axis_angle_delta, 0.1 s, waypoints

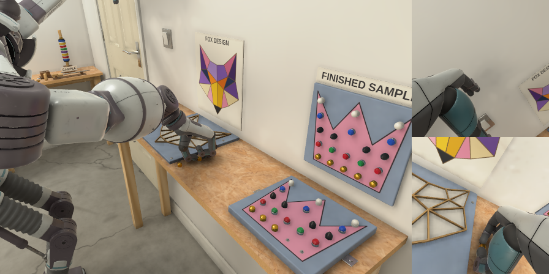R 589 -398 840, 0 0 -100, 99 -15 0, 0, tips 24 43 133, 27 73 135, 9 54 92. L 561 94 1345, 36 3 -93, -93 1 -36, 119, tips 22 14 152, 30 -130 154, 6 -130 154. Base. Camera 249 -1147 1346, 39 80 -46, 89 -45 -3

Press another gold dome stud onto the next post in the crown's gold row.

right position: 0.0 0.0 0.4; rotation: 0.07 -0.35 -0.93 0.6; gripper: 0.1; thumb: 0.1 0.8 -0.4; index: 0.2 -0.8 -0.4; middle: 0.0 -0.1 -0.3
left position: 0.0 0.0 0.0; rotation: 0.48 0.88 0.02 0.4
base: 0.0 0.0 0.0
